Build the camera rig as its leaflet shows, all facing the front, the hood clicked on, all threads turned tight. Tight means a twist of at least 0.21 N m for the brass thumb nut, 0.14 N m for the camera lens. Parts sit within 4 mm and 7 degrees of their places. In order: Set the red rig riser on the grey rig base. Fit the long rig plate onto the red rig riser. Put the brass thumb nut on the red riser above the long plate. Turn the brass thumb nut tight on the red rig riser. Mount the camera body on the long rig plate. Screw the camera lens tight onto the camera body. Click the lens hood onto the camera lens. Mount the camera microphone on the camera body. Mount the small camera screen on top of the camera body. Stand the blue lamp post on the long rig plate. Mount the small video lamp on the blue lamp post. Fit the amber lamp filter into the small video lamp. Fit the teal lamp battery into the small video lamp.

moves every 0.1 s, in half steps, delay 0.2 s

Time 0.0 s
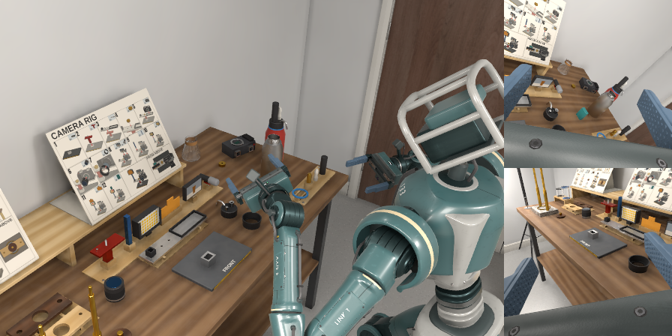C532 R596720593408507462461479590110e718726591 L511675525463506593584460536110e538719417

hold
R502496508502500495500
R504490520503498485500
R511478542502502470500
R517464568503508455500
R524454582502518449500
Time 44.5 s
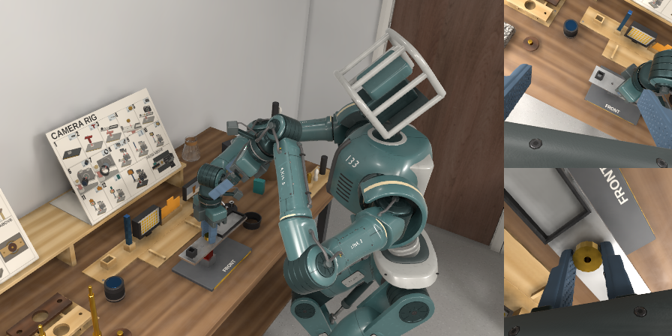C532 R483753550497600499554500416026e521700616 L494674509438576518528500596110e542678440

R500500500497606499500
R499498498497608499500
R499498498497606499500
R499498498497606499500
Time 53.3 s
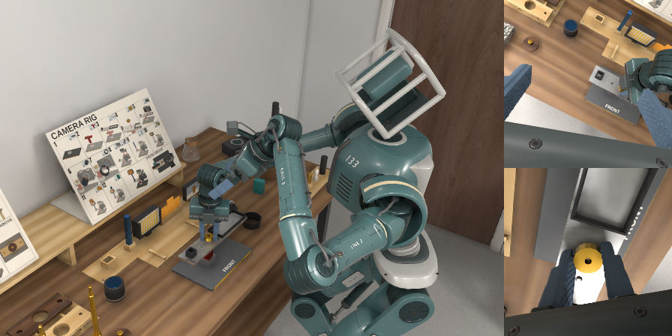C532 R484753550499600499599501488026e526716612 L494674509438576518528500596110e542678440

hold
R497496499499498503510
R497496499499498503509
hold
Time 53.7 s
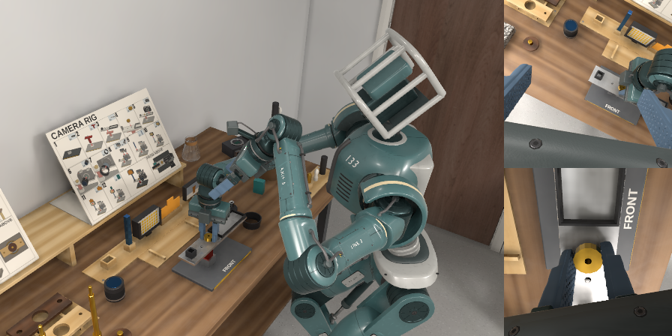C532 R484753550499600499595501470026e526716611 L494674509438576518528500596110e542678440

hold
R500502500501492502500
R502502499501456502500
R502500499501418502500
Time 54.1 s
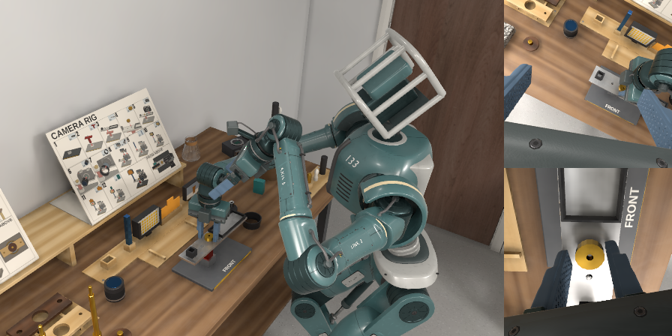C532 R483753550498600499595501470035e526716611 L494674509438576518528500596110e542678440

R500500500503398501500
R500500500503394501500
R500500500503394501500e497488506
R500500500501394502500
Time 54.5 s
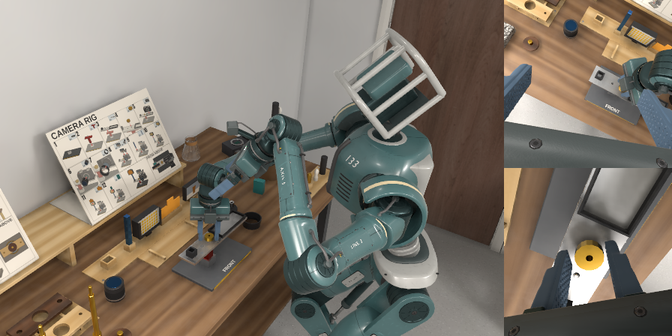C532 R484753550497600499599503511035e525713612 L494674509438576518528500596110e542678440

R500500500501394502500
R500500500504394503500
R500500500504394503500
R500500500503396501500
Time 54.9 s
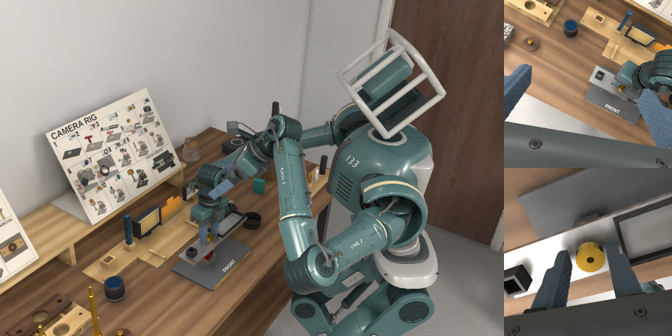C532 R483753550498600498563503578035e524710614 L494674509438576518528500596110e542678440

R500500500501396502500
R500500500501394502500
R500500500503394501500
R500500500503394501500
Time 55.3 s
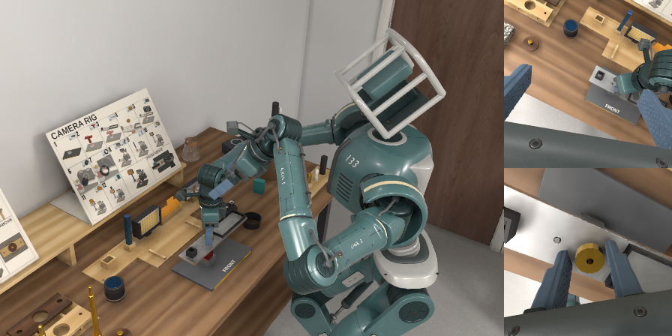C532 R483753550497600499480501598035e523706615 L494674509438576518528500596110e542678440

R502498499503394501500e499494503
R500500500501394502500
R500500500501394502500
R500500500504394503500
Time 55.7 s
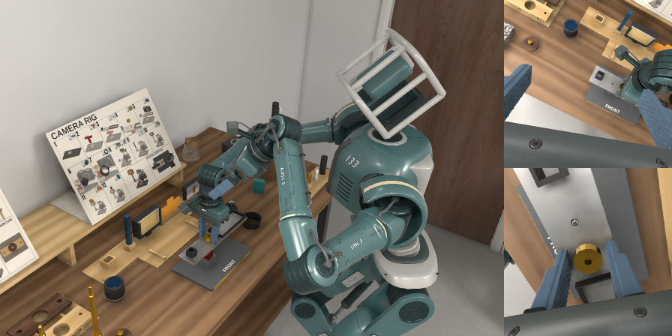C532 R483753550498600499422499563035e522704616 L494674509438576518528500596110e542678440

R500500500504396503500
R500500500503396501500
R501500502503394501500
R500500500503394501500
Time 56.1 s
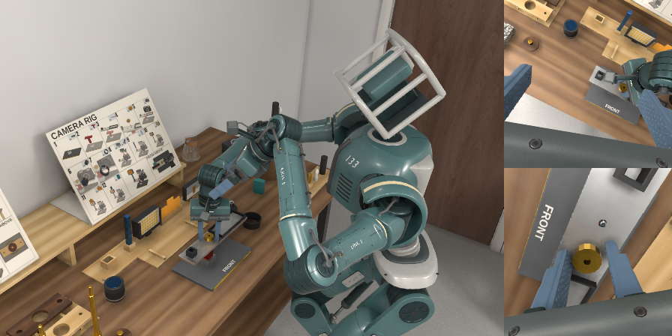C532 R483753550497600499402497480035e521701616 L494674509438576518528500596110e542678440

R500500500503394501500
R500500500501402502500
R500500500500438500500
hold
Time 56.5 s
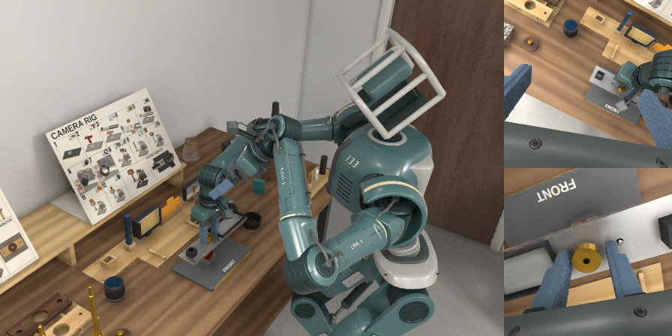C532 R484753550497600499437498422035e521699616 L494674509438576518528500596110e542678440

hold
R500500500500500500474
hold
hold
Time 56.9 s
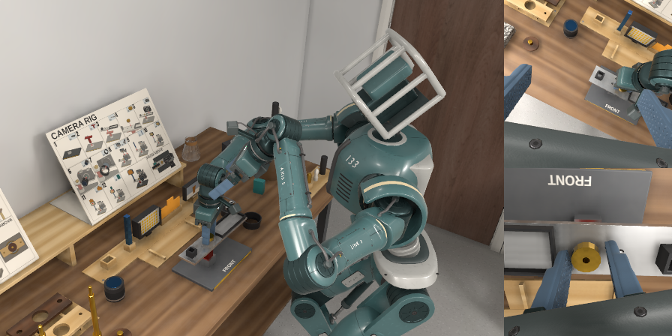C532 R483753550498600498470498405035e521698617 L494674509438576518528500596110e542678440

hold
R500500500500508500500
R500500500500544500500
R500500500499582498500
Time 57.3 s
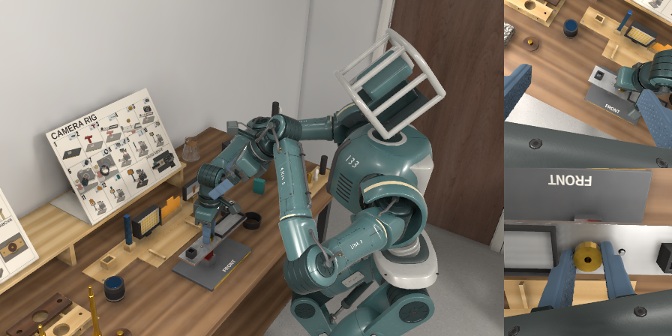C532 R483753550498600498470498405026e521698617 L494674509438576518528500596110e542678440

R500500500497602499500e503518496
R500500500497604499500
R500500500497606499500
R499500498497606499500
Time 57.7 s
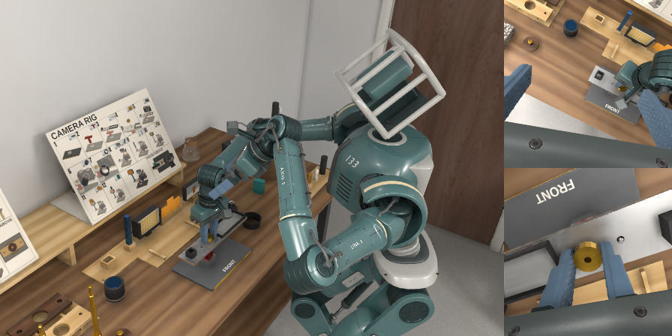C532 R483753550498600499427497431026e521700616 L494674509438576518528500596110e542678440

R499500498497606499500
R499500498497606499500
R499500498497606499500
R497500499497606499500
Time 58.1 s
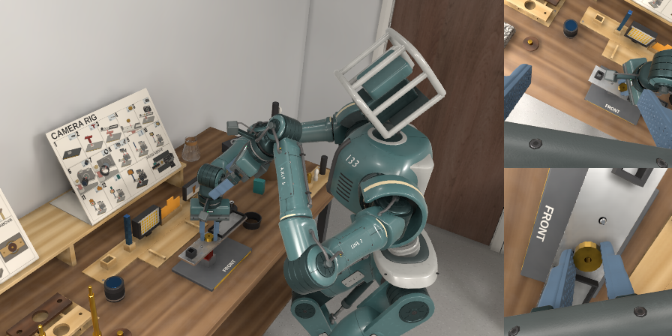C532 R484753550498600499400498503026e522702616 L494674509438576518528500596110e542678440

R497498499496606502500
R497498499496606502500
R498498501498606501500
R498498501497606499500
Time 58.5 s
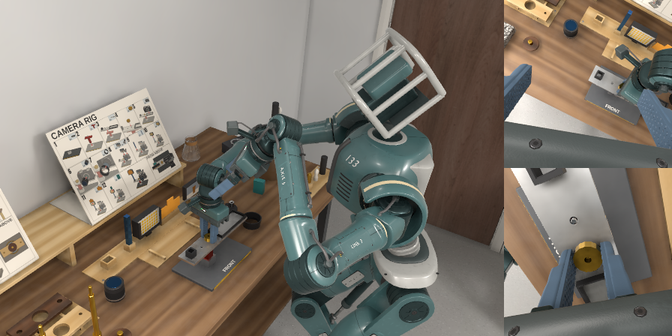C532 R484753550498600499431500572026e522705615 L494674509438576518528500596110e542678440

R497498499497606499500
R497498499498606501500
R497498499498606501500
R500498500497606499500e506522494
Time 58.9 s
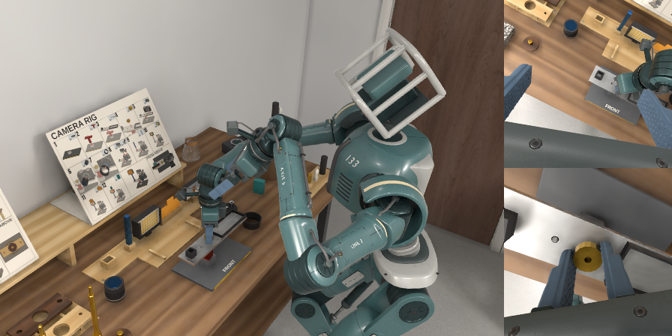C532 R484753550498600498493502600026e523707615 L494674509438576518528500596110e542678440

R497498499497606499500
R497498499497606499500
R497498499497606499500
R497498499496606502500
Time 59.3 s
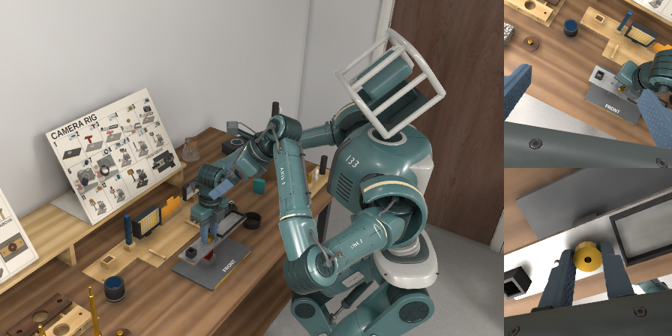C532 R484753550498600499572502569026e524711613 L494674509438576518528500596110e542678440

R497498499496606502500
R497496499496598502500
R497496499498562501500
hold
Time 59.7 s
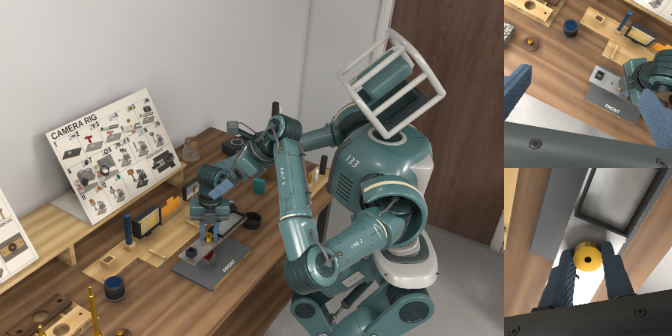C532 R484753550499600499600501497026e525715612 L494674509438576518528500596110e542678440

R497496499499504503500
hold
hold
R497496499499498503510
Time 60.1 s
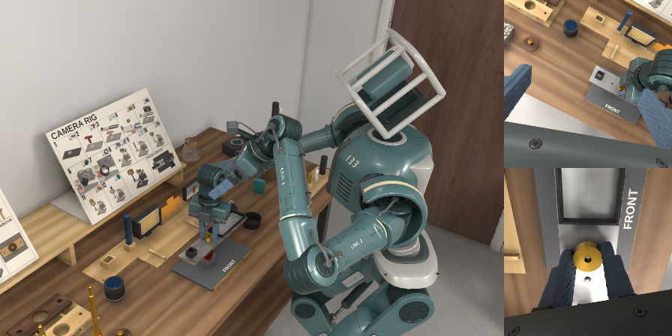C532 R484753550499600499595501470026e526716611 L494674509438576518528500596110e542678440

R497496499499498503509
hold
hold
R500502500500494500500
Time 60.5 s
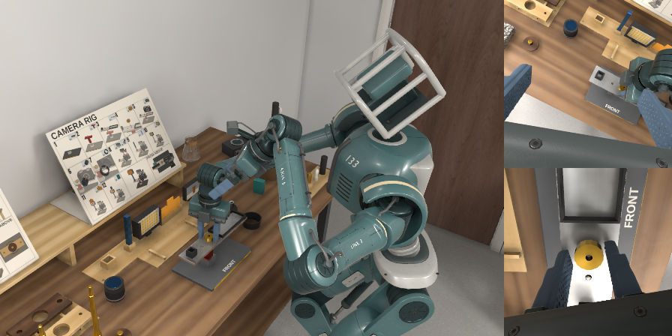C532 R484753550498600498595502470035e526716611 L494674509438576518528500596110e542678440

R500502500501458502500
R500500500503418501500
R500500500504400503500
R500500500503398501500
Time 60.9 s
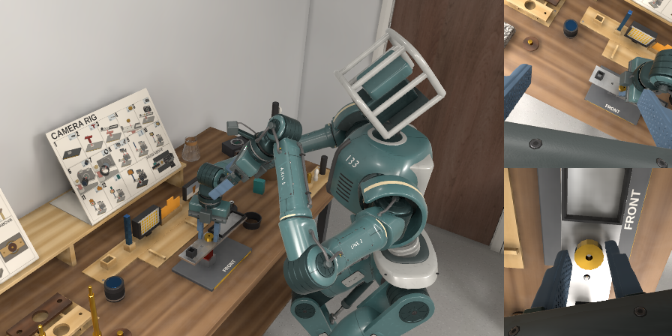C532 R483753550497600498598502482035e525715612 L494674509438576518528500596110e542678440

R500500500503398501500
R500500500501398502500e496490505
R500500500501398502500
R502500499503398501500
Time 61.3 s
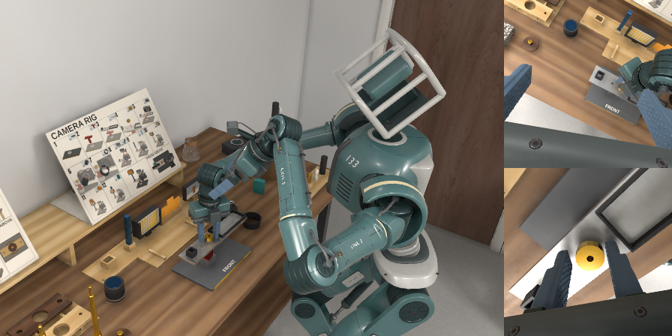C532 R483753550498600499584503554035e524711613 L494674509438576518528500596110e542678440

R500500500504398503500
R500500500501398502500
R500500500501398502500
R500500500503398501500
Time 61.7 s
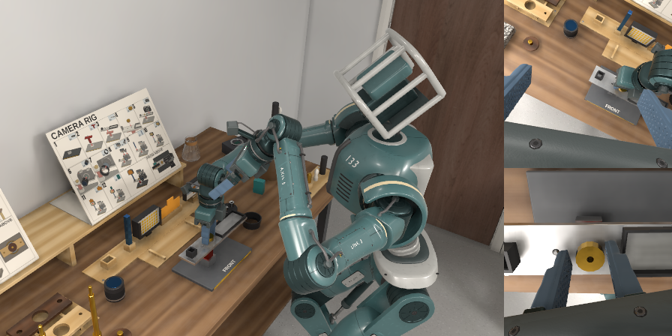C532 R483753550498600499523502597035e523708614 L494674509438576518528500596110e542678440

R502500499504398503500
R502500499501396502500
R500500500503398501500
R498500501503398501500
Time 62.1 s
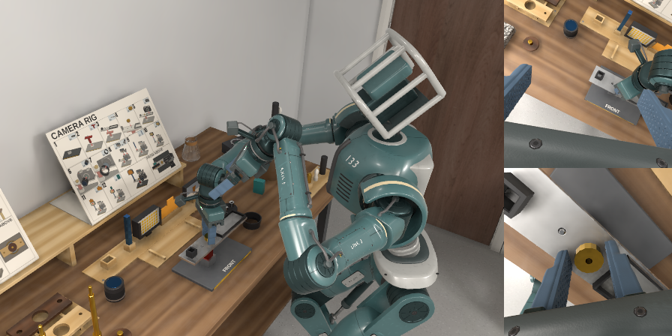C532 R483753550498600499459500591035e522705615 L494674509438576518528500596110e542678440

R500500500501398502500e499496503
R500500500501398502500
R500502500503398501500
R500500500504398503500
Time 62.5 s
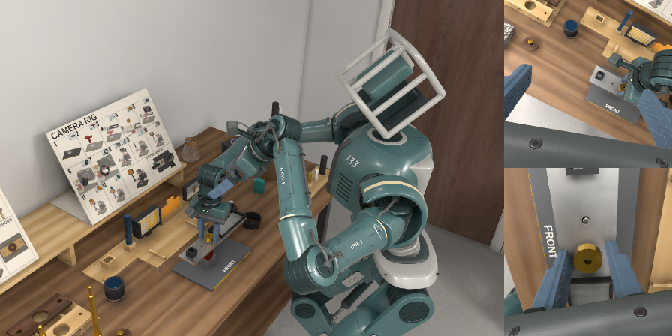C532 R483753550498600499407498537035e522703616 L494674509438576518528500596110e542678440

R502500499503398501500
R500500500501404502500
R498500501501440502500
R501500502500478500500
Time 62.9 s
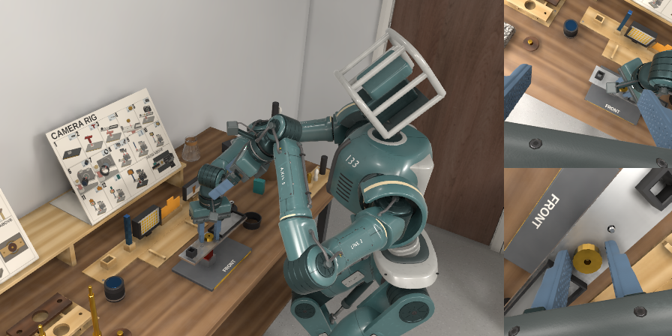C532 R484753550497600499407497463035e521700616 L494674509438576518528500596110e542678440

hold
R500500500500500500474
hold
hold
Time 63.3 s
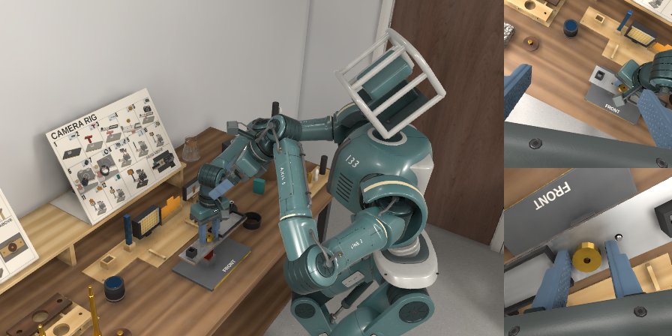C532 R484753550497600498427497432035e521700617 L494674509438576518528500596110e542678440

hold
R500500500500508500500
R500500500499544498500
R499500498497580499500
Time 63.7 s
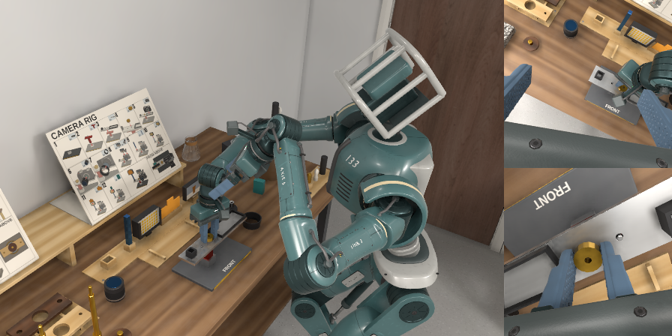C532 R484753550497600499427497432026e521700617 L494674509438576518528500596110e542678440

R499500498497598499500
R499500498497602499500
R499500498497602499500e504516498
R499500498497602499500
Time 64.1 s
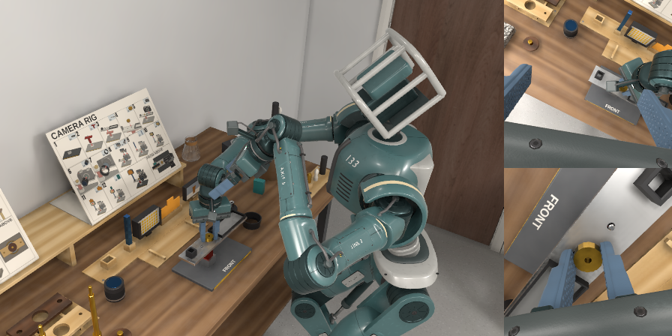C532 R484753550498600499406497466026e521701616 L494674509438576518528500596110e542678440

R497498499496602500500
R497498499496602500500
R497498499498604501500
R499498498498602501500
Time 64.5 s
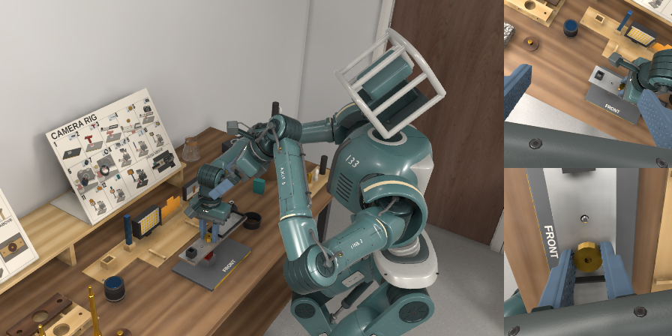C532 R484753550498600499413499549026e522703616 L494674509438576518528500596110e542678440

R497498499498602501500
R498498501498602501500
R498498501498602501500
R500498500498602501500e505518497
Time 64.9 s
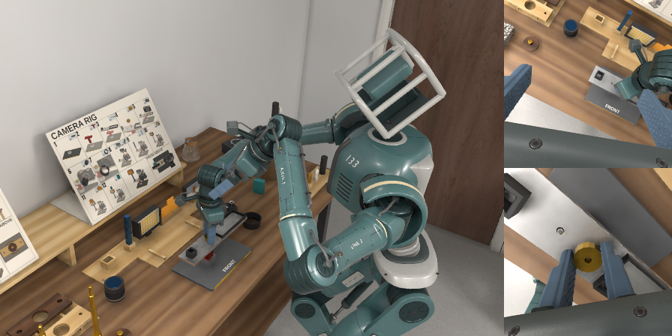C532 R484753550498600499471501596026e522706615 L494674509438576518528500596110e542678440

R497498499497602499500
R497498499497602499500
R499498498497602499500
R499496498498602501500
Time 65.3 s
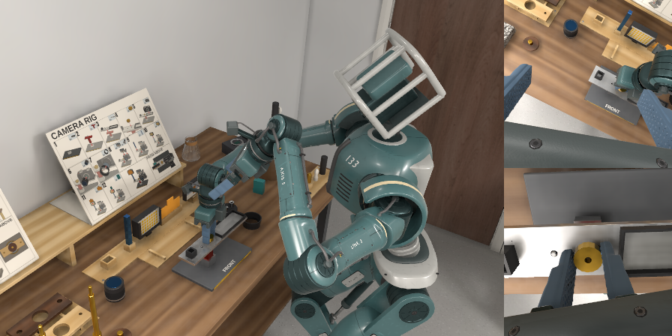C532 R484753550498600499544502590026e523709614 L494674509438576518528500596110e542678440

R497496499498604501500
R497496499496604500500
R497496499496602500500
R497496499498594501500e509522491
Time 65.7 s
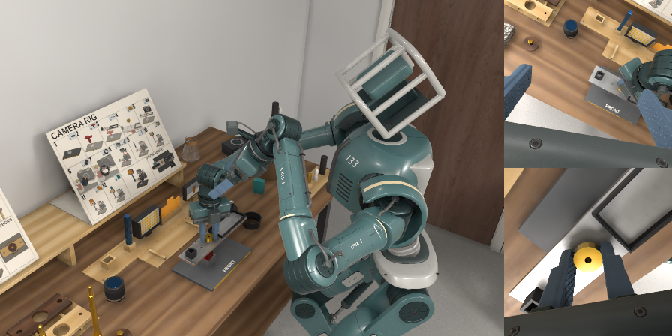C532 R484753550498600499594502534026e524712613 L494674509438576518528500596110e542678440

R497496499498560501500
R497496499499522503500
R497496499499504503500
hold
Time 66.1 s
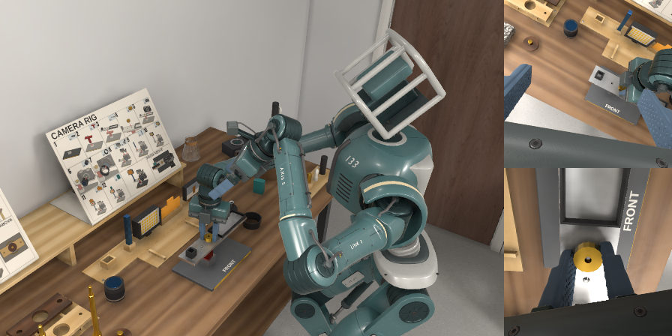C532 R484753550499600499596501472026e526716611 L494674509438576518528500596110e542678440

R497496499499500503510
R497496499499500503509
R497496499499498503500
hold
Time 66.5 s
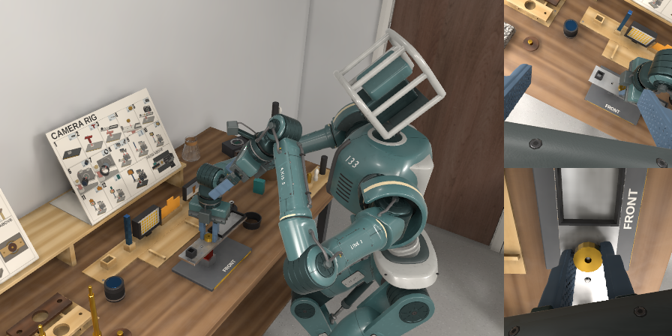C532 R484753550499600499595501470028e526716611 L494674509438576518528500596110e542678440

R500502500501492502500
R502502499501458502500
R502500499503420501500
R500500500503402501500
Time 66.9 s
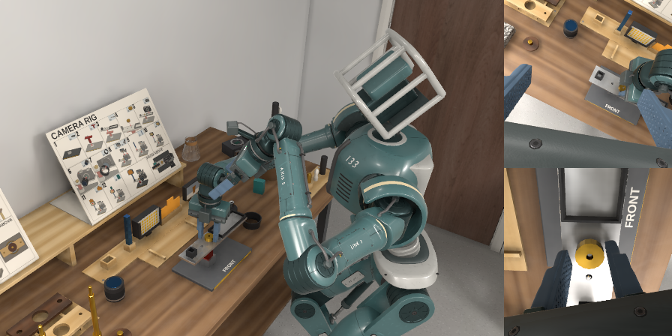C532 R483753550498600499596502471035e526716611 L494674509438576518528500596110e542678440

R500500500503398501500
R500500500503398501500
R500500500503398501500
R500500500501396502500
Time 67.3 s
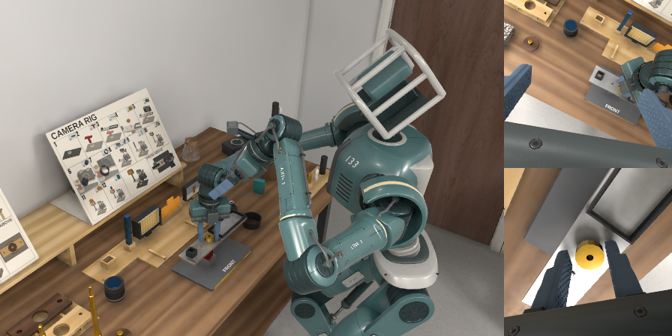C532 R483753550498600499596503528035e524712613 L494674509438576518528500596110e542678440

R500500500501398502500
R500500500503398501500
R500500500504398503500
R500500500501396502500
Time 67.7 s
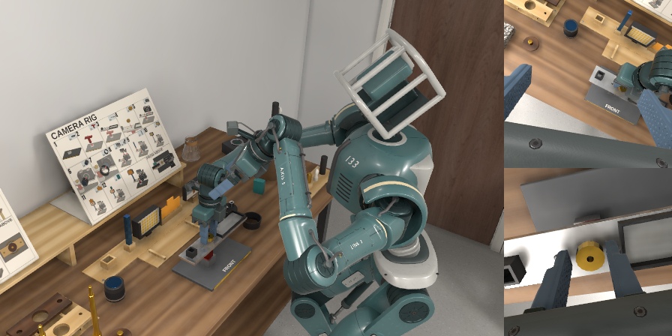C532 R483753550498600498550503587035e523708615 L494674509438576518528500596110e542678440

R501500502501396502500
R500500500503398501500e500492504
R500500500503398501500
R502500499503398501500
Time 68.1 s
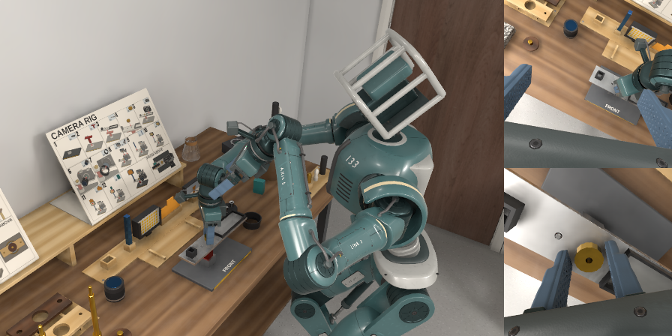C532 R483753550498600498467501594035e522705616 L494674509438576518528500596110e542678440

R500500500501398502500
R500500500501398502500
R500500500504398503500
R500500500504398503500
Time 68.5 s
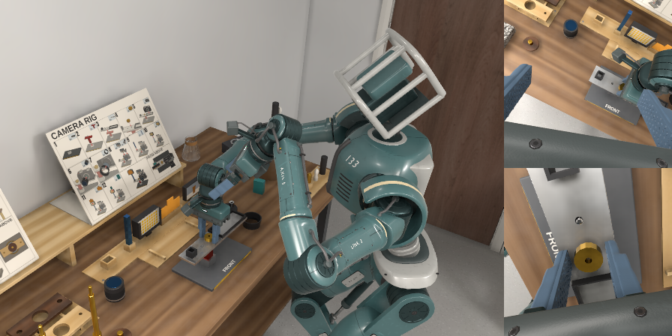C532 R484753550498600499416499554035e522703616 L494674509438576518528500596110e542678440

R500500500503398501500
R500500500501398502500
R500500500501404502500
R500500500502440499500
